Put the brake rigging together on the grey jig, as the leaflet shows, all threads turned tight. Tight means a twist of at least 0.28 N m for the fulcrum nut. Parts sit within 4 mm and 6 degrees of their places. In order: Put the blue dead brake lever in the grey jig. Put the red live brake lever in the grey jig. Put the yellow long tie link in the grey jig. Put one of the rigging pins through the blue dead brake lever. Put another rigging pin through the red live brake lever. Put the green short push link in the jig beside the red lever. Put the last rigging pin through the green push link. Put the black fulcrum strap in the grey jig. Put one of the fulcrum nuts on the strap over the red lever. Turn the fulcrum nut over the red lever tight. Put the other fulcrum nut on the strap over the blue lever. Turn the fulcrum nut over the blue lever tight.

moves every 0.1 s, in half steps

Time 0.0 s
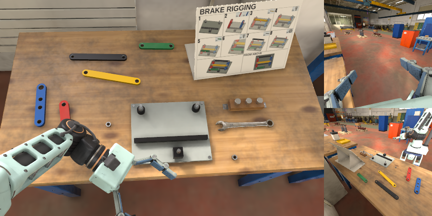C566 R511673259581529449456473414138e440588237

hold
R489502510503494501500
R471506530505482502500
R454508544508472505500
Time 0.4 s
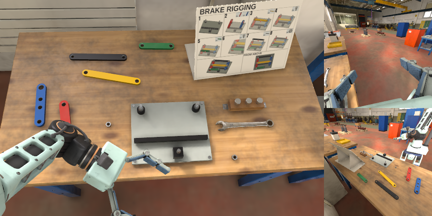C566 R507674263585531458465475410138e440587235

R445510552509468507496
R442510557509466507500
R440510558509466507480
R442512557508466510500
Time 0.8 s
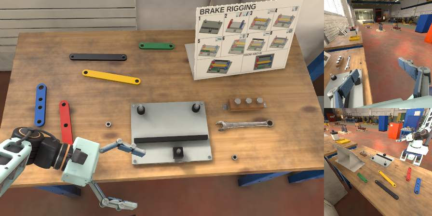C566 R494676275591538483491480402123e440585229

R440512558507464512473
R440510558506464511500
R440510558506464511476
R440510558507464512500
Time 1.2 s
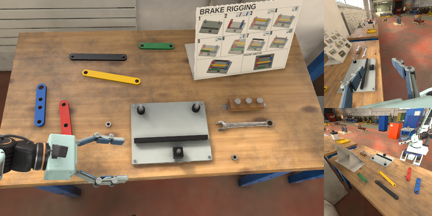C566 R481679288588546510519485403091e441584224

R440512558505464513473
R441510555504464511500
R442510557502464512487
R442510555503464514500
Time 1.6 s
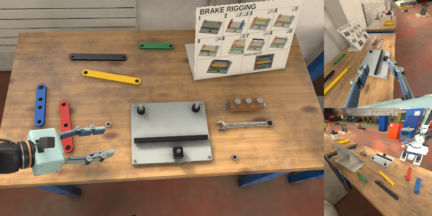C566 R468681301578553534545490411064e443584221

R440510556503464514500
R441510555500464513500
R442510555498464513500
R443510553498464513500
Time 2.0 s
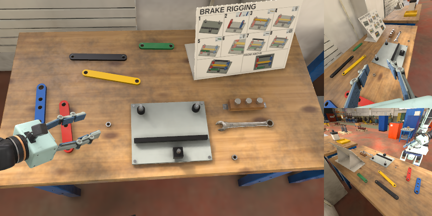C566 R455683313561560552568495427064e444583220

R443510553498464511500
R451508546500468511500
R462506535499476509500
R478504521498484507500
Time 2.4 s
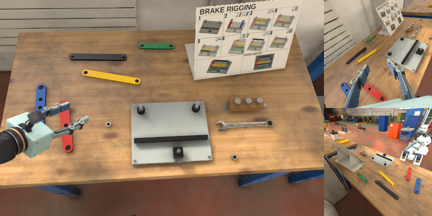C566 R445685322545564563582499442064e445583219

R491502510
hold
hold
R478514515500490500500
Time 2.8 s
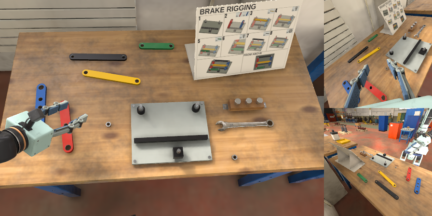C566 R444685323542564564583500445064e445583219

R451532529500478500500
R432544540498472501500
R424550543498468501500
R423556545498466501500
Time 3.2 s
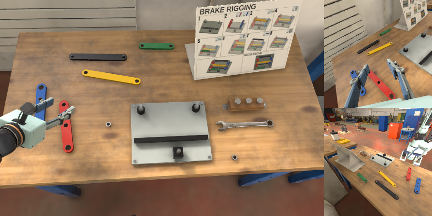C566 R429695332528565570593499464064e437585227

R424558543499468503500e443522547
R424560543499468503500
R423562541496466501500
R426564542496468501500
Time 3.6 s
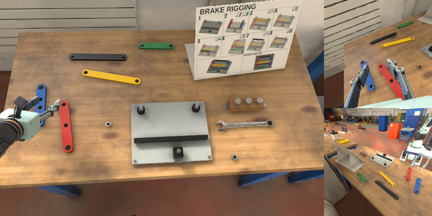C566 R412709342510567574599499487064e424591238

R430566541498468501500
R429568539498468501500
R435566537499472503500
R450558527499478503500
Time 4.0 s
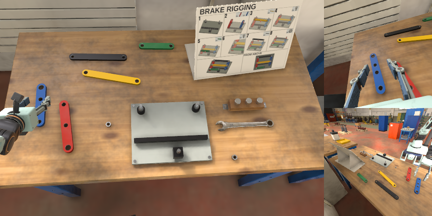C566 R398723350495568573600499508064e419600254

R469548515499486503500
R484526508
R495508504
hold
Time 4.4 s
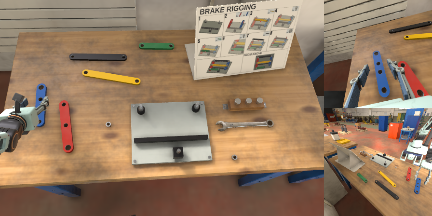C566 R395728351491568572599500512064e419605260

R500498500500498500500
hold
R500500500
R501504502500500500488
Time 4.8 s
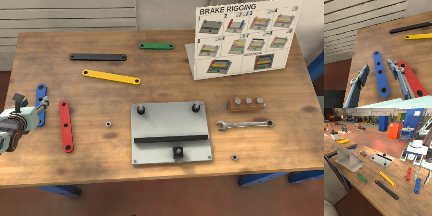C566 R395728351491568572599500513064e420605260

R499524509
R495542515500500500485
R496546512
R498536505
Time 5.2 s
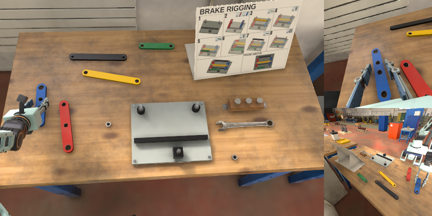C566 R394736354491568572599500513048e418610266

R500520500
hold
hold
hold
R500502500500498500460
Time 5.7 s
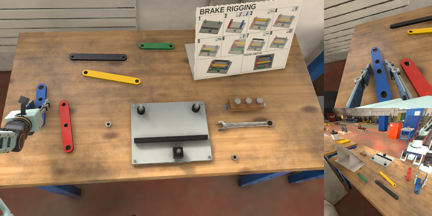C566 R394738354491568572599500513048e418612268

R500502500500500500460
R500500500500500500460
R500500500500500500461
hold
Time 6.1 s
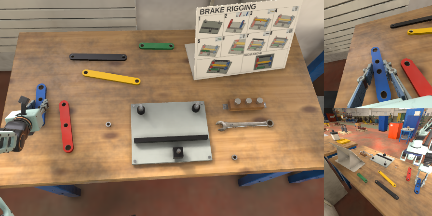C566 R394738354490568572599500513036e418612268

hold
hold
hold
R505470502
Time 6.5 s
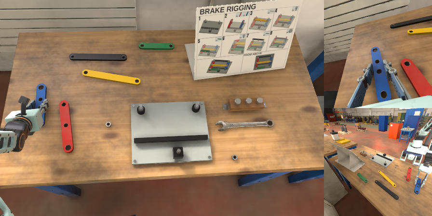C566 R394738354490568572599500513036e418612268

R517442506497500499500
R547436519493500498500
R579454524487502498500
R598468530485502499500e575476502
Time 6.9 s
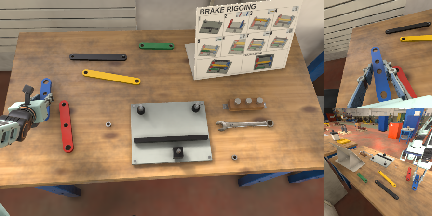C566 R404728357492573567599500513036e425604263

R600472527485502499500e577484508
R597476522487502498500
R598476517489500498500
R601474514491502499500
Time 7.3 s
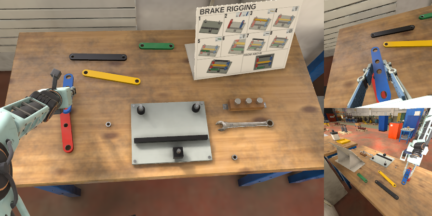C566 R426723362493581558599500512036e439601263

R602476512491502499500
R600478506493502498500
R601478503495502498500e533496497
R602480499496502499500
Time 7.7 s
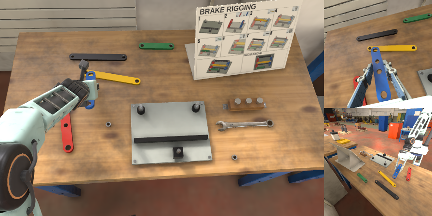C566 R448719363494585553599500511036e447600263

R603480496496502499500
R602482493
R602484488500502500500
R603486484
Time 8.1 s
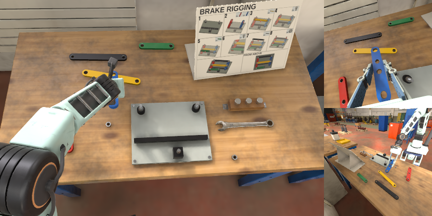C566 R471716362495586551600500510036e457599262

R604486481502502499500
R601488478504502499500
R597490475506504500500
R600492470506502500500
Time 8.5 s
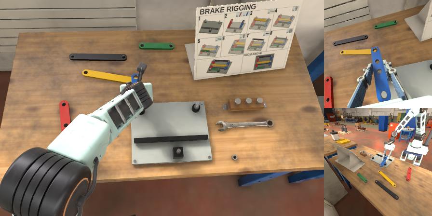C566 R493714358496584553600500508036e469599258

R601492467506502500500e565502474
R598494464509502501500e567504469
R598496460511502500500
R594498459511502500500
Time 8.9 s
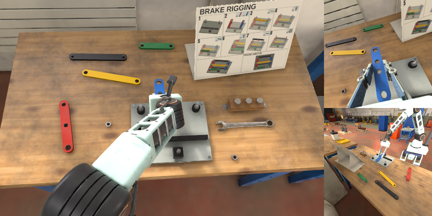C566 R515713350496581559600500507036e483600252

R593498457511502500500
R592498456513502502500
R591498452513502502500
R590500450515500501500
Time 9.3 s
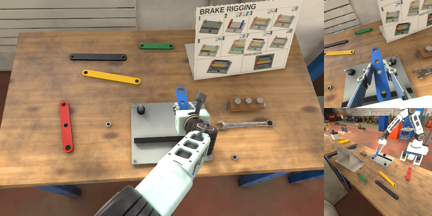C566 R535714340496575566600500506036e496602244

R585504452515502501500
R565514461513502500500
R542520474508502499500
R519514487
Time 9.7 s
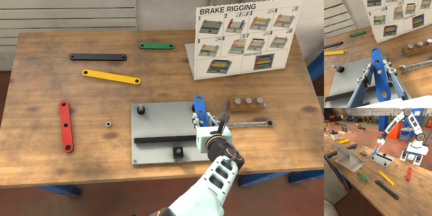C566 R550717332496569573600500505036e507608238

hold
R499496498500500500500
hold
R500500500
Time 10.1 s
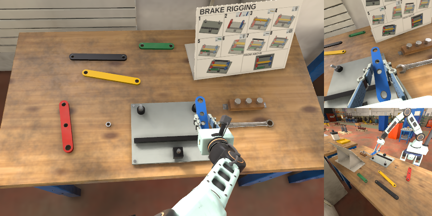C566 R551717331496568573600500505036e507608238

R496510501e511508496
R492522503
R496526499
R497520499
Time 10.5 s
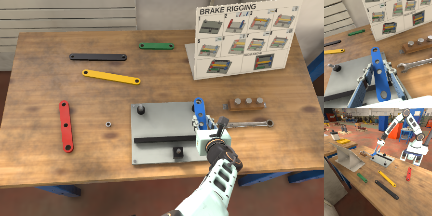C566 R550722332496568573600500505036e510610238

R499520498
R499518498
R501518497
R501520497
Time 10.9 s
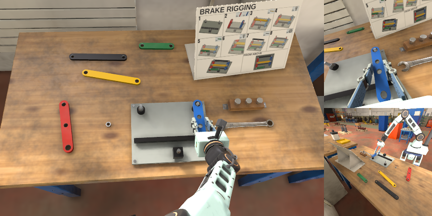C566 R550727332496569573600500505036e513613238

R500520500
R498518501
R499510498
hold
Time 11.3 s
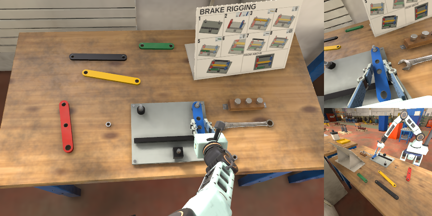C566 R550730332496568573600500505036e515616239

R499500498
hold
R500502500500498500524
hold
R500502500500500500500
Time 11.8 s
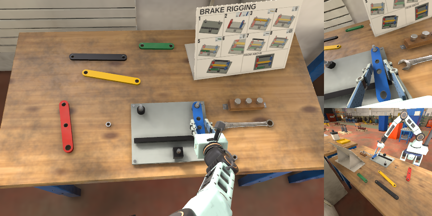C566 R550731332496568573600500506046e515616239

hold
hold
hold
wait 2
R494472500
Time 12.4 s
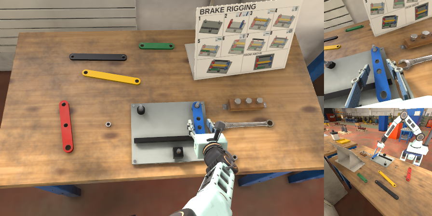C566 R550731332496568573600500506060e515616239

R481446501500500500504
R449448500497498499500
R418470498496496499500
R402482500496496501500e461462487
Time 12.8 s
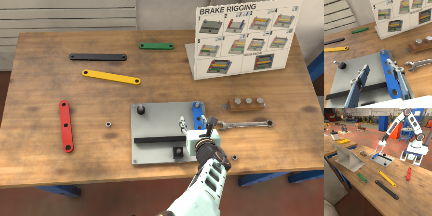C566 R539721332496569572600499507064e506606237

R399488498496496501500
R401490498496496499500
R397490499496494499500
R397492497
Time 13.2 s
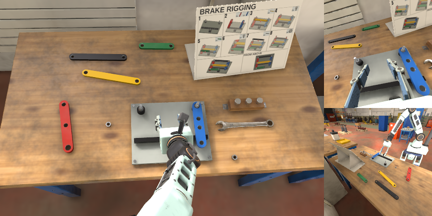C566 R517719331494572570600499510064e497599235

R401494496498496501500
R397496499496494501500
R400500500
R399500498496496501500
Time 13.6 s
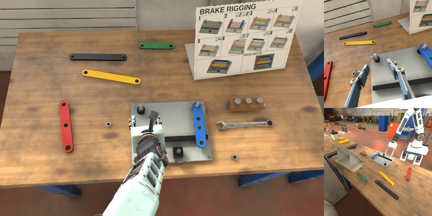C566 R495718331492573568599500512064e486594237

R399500497496494499500
R399504498496494499500
R399506498496496499500
R397508497496496499500e425490523
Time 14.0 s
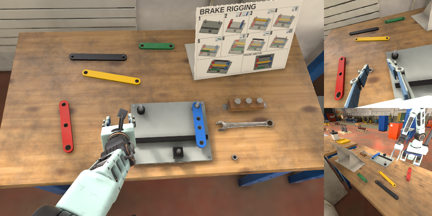C566 R473718330490575565599500516064e474591240

R399508497497496499500e421492523
R397510499498496501500e422496520
R401510498496496501500e425500517
R399512498496496499500
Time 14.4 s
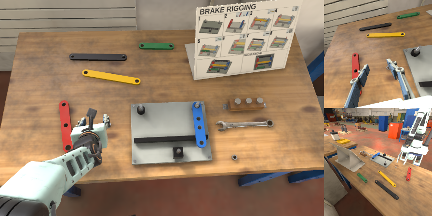C566 R451720330488576563598500518064e456590244

R397516499496496499500e431504515
R399518498496494499500e424508513
R405518496e421512510
R425524498499496498500e428516513
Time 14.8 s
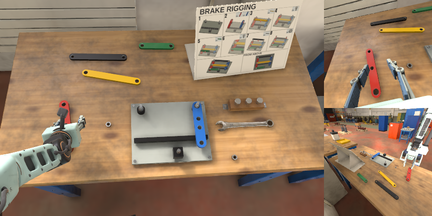C566 R429724329487578561598500521064e440591247

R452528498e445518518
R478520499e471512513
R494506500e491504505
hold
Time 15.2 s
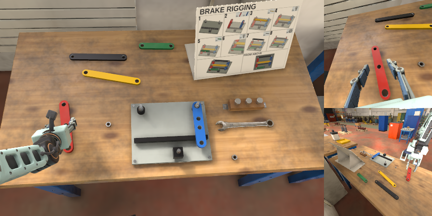C566 R423728329487578561598499522064e432594250

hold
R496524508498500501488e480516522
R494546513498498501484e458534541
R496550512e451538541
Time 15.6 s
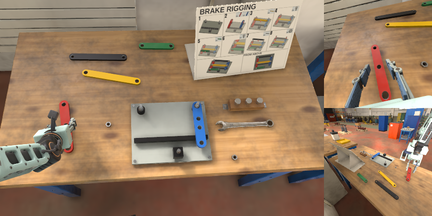C566 R422733331486579560597500523051e428597254

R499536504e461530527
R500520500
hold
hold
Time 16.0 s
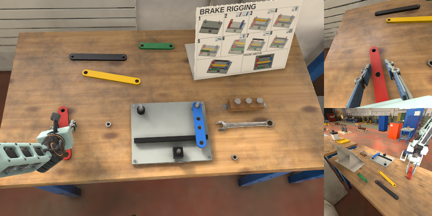C566 R422738331486579560597500523048e423602258

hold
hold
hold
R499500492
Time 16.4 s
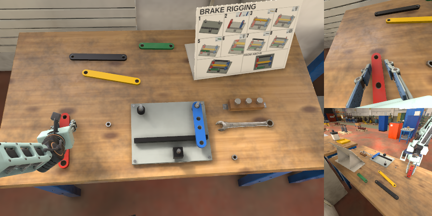C566 R422738331486579560597500523048e423602258

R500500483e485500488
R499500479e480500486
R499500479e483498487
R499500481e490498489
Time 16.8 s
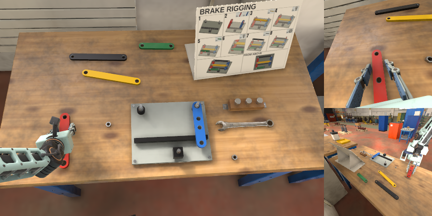C566 R422738327486579560597500523048e420601256

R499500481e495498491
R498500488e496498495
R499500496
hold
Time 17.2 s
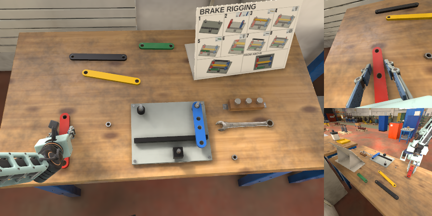C566 R422738325486579560597500523048e419601254

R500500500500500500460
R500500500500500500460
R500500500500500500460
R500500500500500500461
